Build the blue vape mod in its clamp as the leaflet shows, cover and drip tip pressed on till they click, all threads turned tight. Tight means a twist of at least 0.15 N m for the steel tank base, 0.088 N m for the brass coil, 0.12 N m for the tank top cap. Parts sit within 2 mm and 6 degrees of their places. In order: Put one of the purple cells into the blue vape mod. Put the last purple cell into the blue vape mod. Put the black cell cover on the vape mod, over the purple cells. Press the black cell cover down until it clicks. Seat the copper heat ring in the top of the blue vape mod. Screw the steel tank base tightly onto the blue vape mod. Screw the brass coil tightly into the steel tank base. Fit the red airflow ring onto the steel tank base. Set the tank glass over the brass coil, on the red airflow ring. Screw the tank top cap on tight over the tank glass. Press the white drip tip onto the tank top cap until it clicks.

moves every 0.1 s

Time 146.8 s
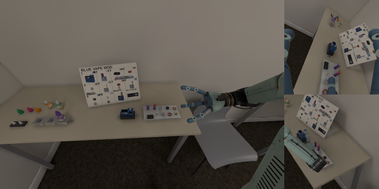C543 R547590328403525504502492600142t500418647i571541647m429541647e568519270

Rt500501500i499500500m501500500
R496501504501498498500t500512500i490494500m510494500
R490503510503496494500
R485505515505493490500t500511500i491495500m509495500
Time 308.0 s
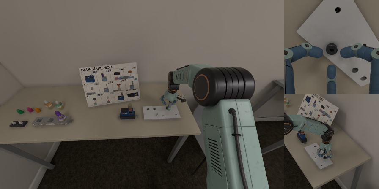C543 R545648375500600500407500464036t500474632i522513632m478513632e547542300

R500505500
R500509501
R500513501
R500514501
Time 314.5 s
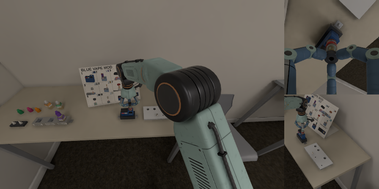C543 R476626359499600500513500401021t500481631i516508632m485509631e520536288

R500500500499536500500
R500500500499545499500
R500500500500551499500t500507496i489494493m510494493
R500500500500554500500t500509495i488493492m512493492
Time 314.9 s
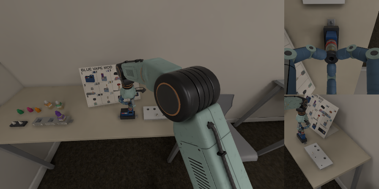C543 R476626359500600500446500416020t500481631i516508632m485509631e519536288

R500500500500554500500t500510495i486492491m513492491
R500500500500554500500
R500500500500553500500i486492490
R500500500500554500500
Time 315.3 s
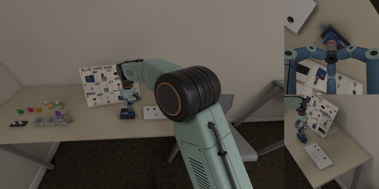C543 R476626359499600500404499472020t500481631i516509632m484508631e520536288

R500500500500554500500
R500500500500554500500
R500500500499554500500
R500500500499554500500
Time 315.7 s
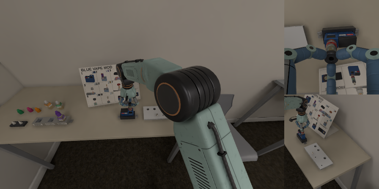C543 R476626359499600500414499551020t500481631i515509632m484508631e520536288

R500500500500554500500
R500500500500554500500
R500500500500554500500
R500500500500554500500
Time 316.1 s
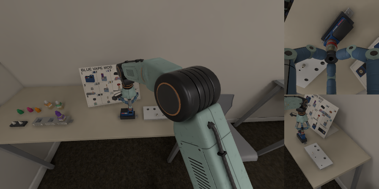C543 R476626359499600500490500599020t500481632i515509632m484508631e520536288

R500500500500555500500
R500500500500554500500
R500500500500554499500
R500500500500554499500
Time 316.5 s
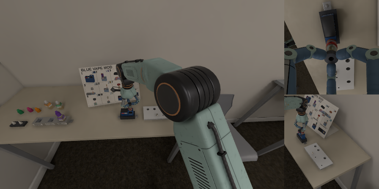C543 R476626359500600500566500575020t500481631i515509632m484508631e519536288

R500500500501554500500
R500500499501554500500
R500500500500553500500
R500500500500554500500
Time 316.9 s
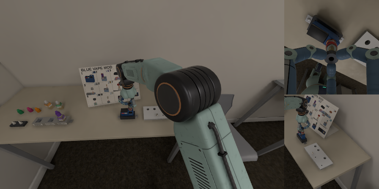C543 R476626359500600500600500503020t500481631i515509632m484508631e520536288

R500500500500554499500
R499500500500554499500
R499500500500550500500
R500500500500532500500
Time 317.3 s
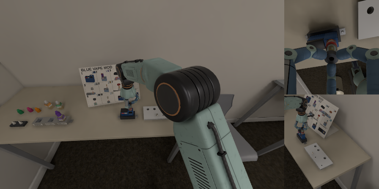C543 R476626359500600500575500434020t500482631i515509632m484508631e519536288

hold
Rt500508495i489492492m512494492
R500500500500500500500t500506496i491494494m509495494
Rt500504498i493495496m507496496
R500500500500498500500t500502499i497498499m503499499
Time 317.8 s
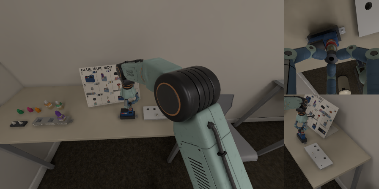C543 R476626359500600500572500431021t500481631i516509632m484508631e519536288

R500500500500495500500t500499500i501501500m499500500
R500501500500485500500t500497500i502502500m497502500
R500501500500472500500t500495500i504502499m496502499
R500500500499459500500
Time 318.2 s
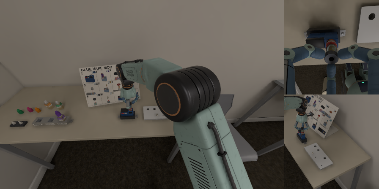C543 R476626359500600500590500457028t500477632i518511632m481510631e519536288

R500500500499450500500i503501500m498502500
R500500500500446500500
R500500500500445500500t500499501m499501501
R500500500500444501500i501501501m499501501
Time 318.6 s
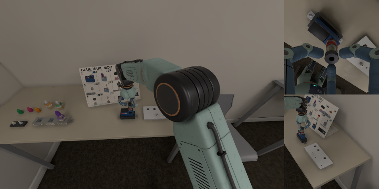C543 R476626359500600500593500537032t500475632i520511632m480511632e519537288

R500500500500444501500
R500500500500444500500
R500500500500444500500
R500500500499445500500
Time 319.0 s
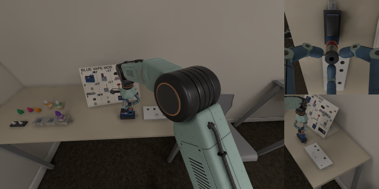C543 R476626359500600500533500594033t500475633i521512633m479512632e520536288

R500500500500444500500
R500500500500444500500
R500500500500444500500
R500500500500444500500
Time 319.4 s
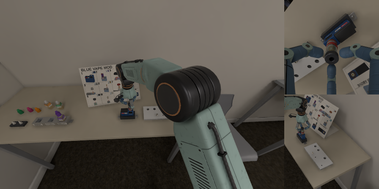C543 R476626359500600501451499587033t500475633i521512633m479512632e519536288

R500500500500444500500
R500500500499444500500
R500500500499444500500
R500500500500444500500
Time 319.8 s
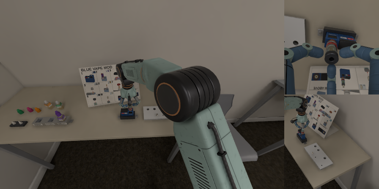C543 R476626359500600500402500521033t500475633i521512633m479512632e519536288

R500500500500445500500
R500500500500444500500
R500500500500444500500
R500500500500444500500
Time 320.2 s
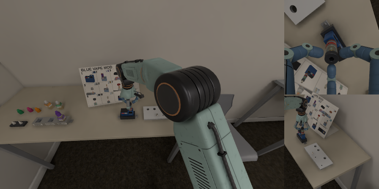C543 R476626359500600500420500440033t500475633i521512633m479512632e519536288

R500500500500444500500
R500500500500445500500
R500500500500445500500
R500500500500444500500
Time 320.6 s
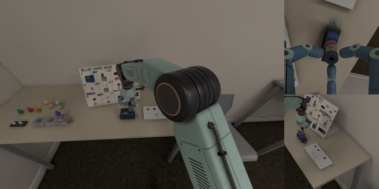C543 R476626359500600500482500402033t500475633i521512633m479512632e519536288

R500500500500448500500
R500500500499468500500
hold
R500500500500498500500
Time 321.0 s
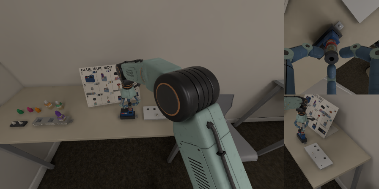C543 R476626359500600500531500405033t500475633i521512633m479512632e519537288

R500500500
hold
Rt500506500i496497500m504498500
R500500500500501500500
R500500500500502500500i495497500
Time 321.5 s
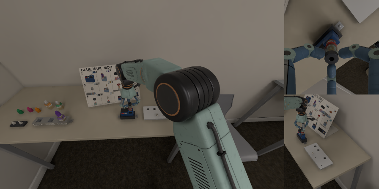C543 R476626359500600500532500405029t500478633i520511633m480511632e519537288

R500500500500506500500t500503500i495497500m504498500
R500500500500512500500t500498500i499500500m504498500
R500500500500522500500t500499500i498499499m500499500
R500500500500532500500t500504497i493496495m506496496
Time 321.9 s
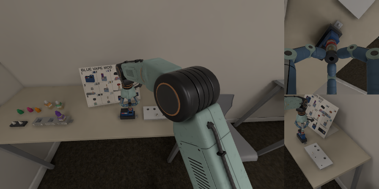C543 R476626359500600500512500401024t500479633i517509633m484510633e519537288

R500501500500541500500t500509495i487493491m511493492
R500500500501547500500t500511493i484492488m515492489
R500500500501550500500t500511494
R500500500500551500500
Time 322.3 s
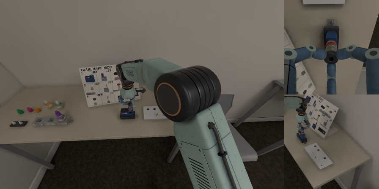C543 R476626359500600501446500416020t500481632i515508632m484509632e520536288

R500499500500550500500t500510494
R500499500500550499500
R500500500500551499500
R500500500500551500500
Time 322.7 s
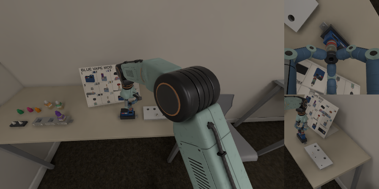C543 R476626359500600501403501477020t500482632i515508632m484509632e519536288

R500500500500552500500
R500500500500551500500
R500499500500550500500
R500499500500551500500
